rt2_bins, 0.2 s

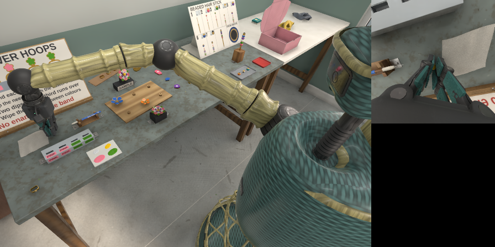R 967 -106 21, 0 0 -100, 95 33 0, 8. Base. Camera 391 396 706, 5 -69 -72, -99 -15 7

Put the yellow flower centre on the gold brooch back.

0 123 126 151 127 128 131 238 128 128 128
